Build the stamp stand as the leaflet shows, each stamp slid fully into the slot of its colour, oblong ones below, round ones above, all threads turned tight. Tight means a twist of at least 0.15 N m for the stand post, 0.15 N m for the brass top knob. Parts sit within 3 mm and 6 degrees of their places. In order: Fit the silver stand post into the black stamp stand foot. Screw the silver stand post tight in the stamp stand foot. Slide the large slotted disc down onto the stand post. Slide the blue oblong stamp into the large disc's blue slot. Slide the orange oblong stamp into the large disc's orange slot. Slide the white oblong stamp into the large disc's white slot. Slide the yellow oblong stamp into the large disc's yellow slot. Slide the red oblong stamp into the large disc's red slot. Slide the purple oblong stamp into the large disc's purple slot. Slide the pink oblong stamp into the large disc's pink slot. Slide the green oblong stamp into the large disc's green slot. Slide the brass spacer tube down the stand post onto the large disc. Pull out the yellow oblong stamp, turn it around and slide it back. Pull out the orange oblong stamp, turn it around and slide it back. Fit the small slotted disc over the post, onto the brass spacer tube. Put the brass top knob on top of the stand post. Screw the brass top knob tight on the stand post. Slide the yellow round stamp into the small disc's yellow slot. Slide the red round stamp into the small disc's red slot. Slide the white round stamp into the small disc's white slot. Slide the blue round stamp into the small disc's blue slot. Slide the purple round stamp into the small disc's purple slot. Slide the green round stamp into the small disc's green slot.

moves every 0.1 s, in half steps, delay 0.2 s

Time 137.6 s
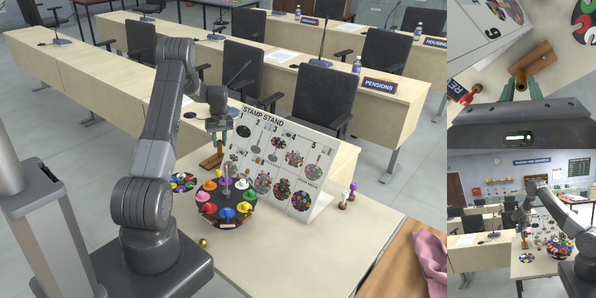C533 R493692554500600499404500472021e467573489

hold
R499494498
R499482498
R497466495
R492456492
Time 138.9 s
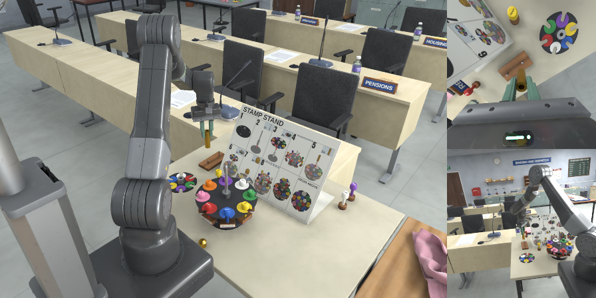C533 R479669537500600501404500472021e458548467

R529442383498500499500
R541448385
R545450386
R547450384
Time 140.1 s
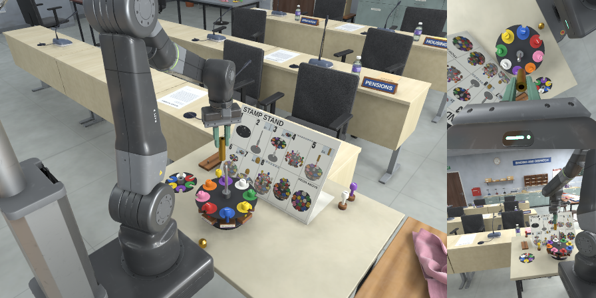C533 R500638469500600501404500472021e457525407

hold
hold
hold
hold
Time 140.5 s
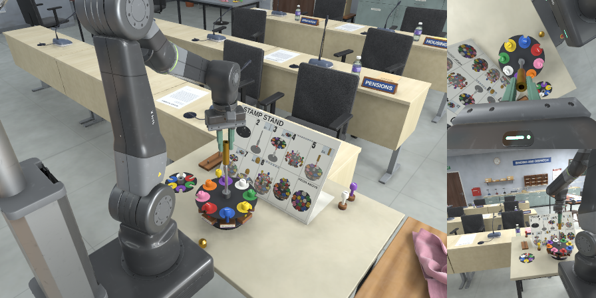C533 R502638466500600500404500472021e456525406

hold
R502500501
hold
hold
R500500500
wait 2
R498502499
R498506499
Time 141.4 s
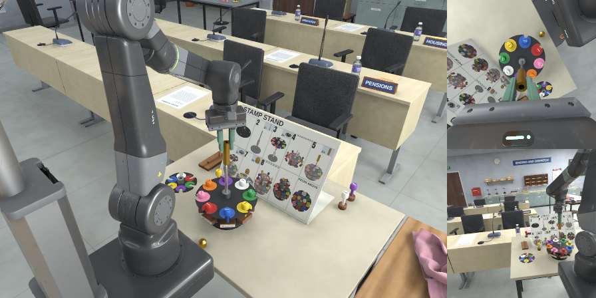C533 R502638466500600500404500472021e457525407

R498510499
R500510500
R500510500
R500510500
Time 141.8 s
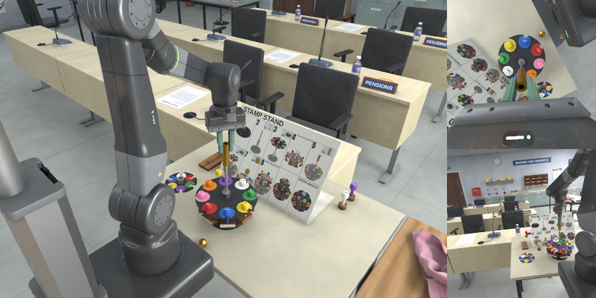C533 R502640466500600500404500472021e457525408

R499510498
R501508498
R500508500
R500508500
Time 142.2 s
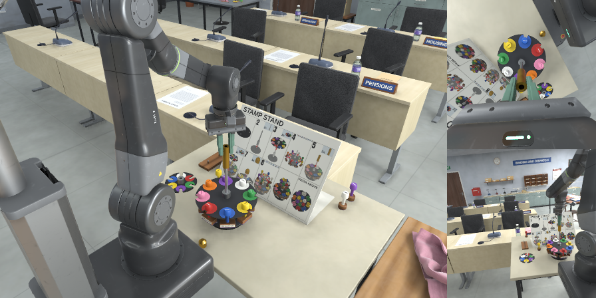C533 R502642466500600500404500472021e458525409

hold
hold
hold
R500514500
R500530500
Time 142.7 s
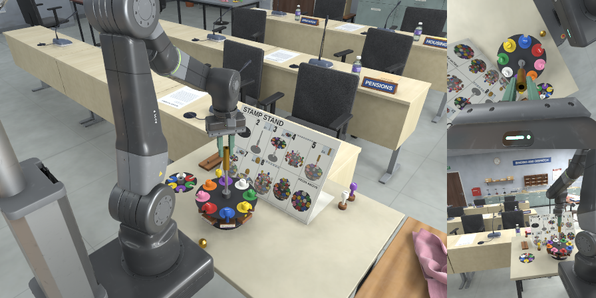C533 R502644466500600500404500472021e458525410

R500548500
R501558498
R499566498
R498564499
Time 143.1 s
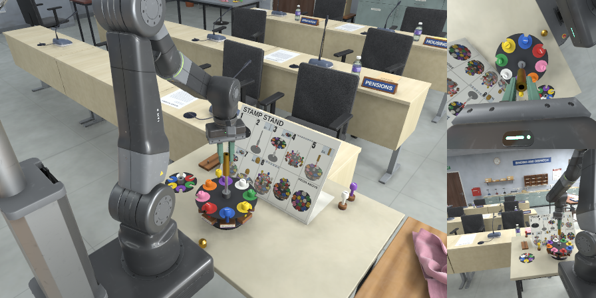C533 R502653466500600500404500472021e462527418

R500556500
R501544498
R499530498
R498520499500500500515
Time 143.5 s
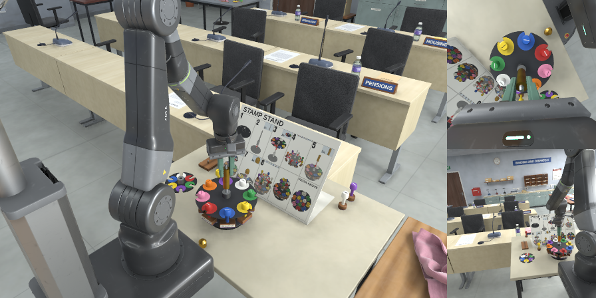C533 R502665466500600500404500472021e467530429

hold
R501502498
R501500498
hold
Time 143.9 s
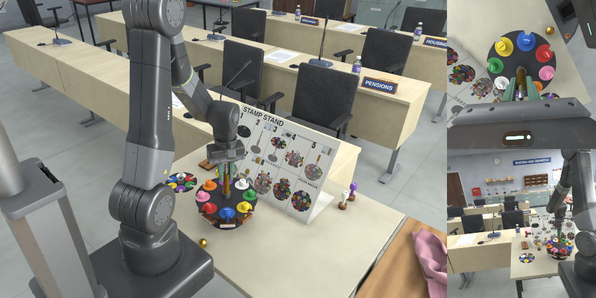C533 R502668466500600500404500472021e468530431

hold
hold
hold
hold
hold
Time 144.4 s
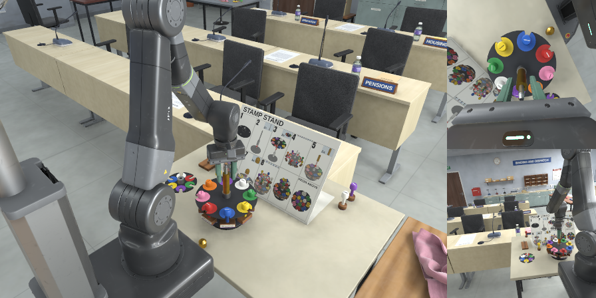C533 R502668466500600500404500472036e468530431

R500482500
R500460500
R499432498
R499414496
R506426493500496500500
R514456487500486500506
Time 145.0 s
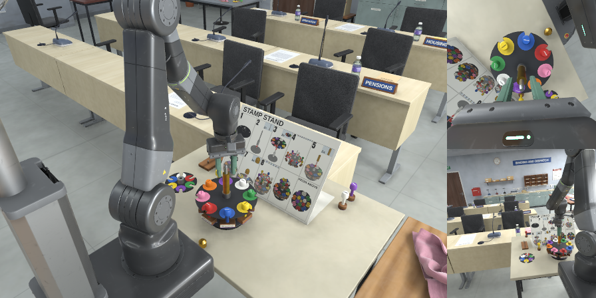C533 R502658466500600500404500472036e462527419

R524494480500466500500
R530522473500444500500
R537544465498420499500
R542554462500402500500
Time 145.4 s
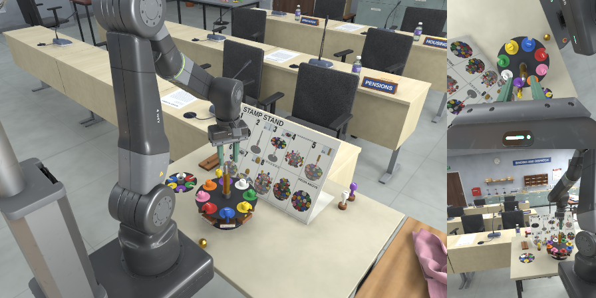C533 R505651463500600500411500455036e462526415

R539562463500394500500
R534566468500394500500
R525566476501404498500
R518562482501420498500
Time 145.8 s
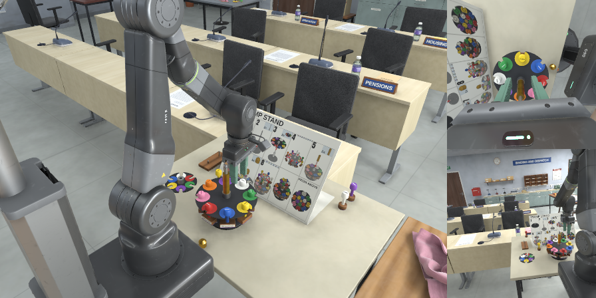C533 R514663455499600500461500408042e472529425

R509550490499448498500
R504538495498472499500
R501520498
R499506498
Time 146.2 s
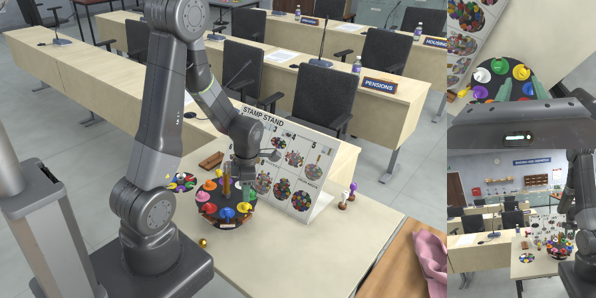C533 R517675452500600500510500400042e481534434

hold
hold
hold
hold
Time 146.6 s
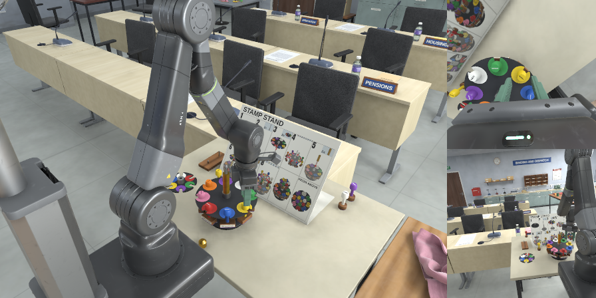C533 R517677452500600500512500401042e482534434

R500514500
R500530500
R498538499
R498534499500500500460
R498520499502500501460
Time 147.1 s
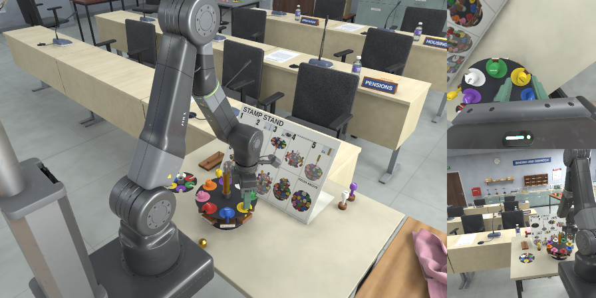C533 R517682452500600500512500401042e486537439

R499508498502500501460
R501500498
R501498498501500498464
hold
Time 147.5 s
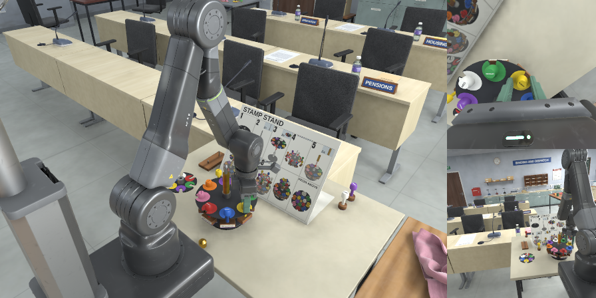C533 R517685452499600500512500401024e488539441

hold
R504494495
R509488490
R515486483
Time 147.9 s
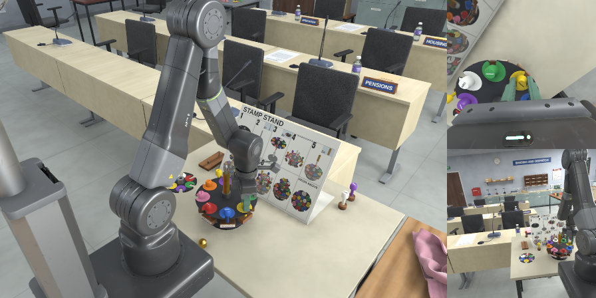C533 R518684452500600500512500401024e488539441

R520488481498498499500
R520490481498496499500
R515490483500488500500
R509492490500466500500
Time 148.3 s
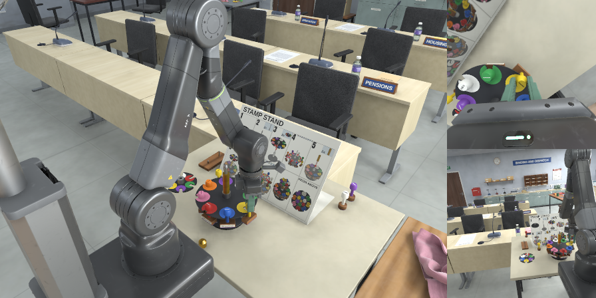C533 R521682448500600500514500401024e488538437

R504496495500442500500
R501498496500418500500
R501498496500402500500
R503498497500394500500
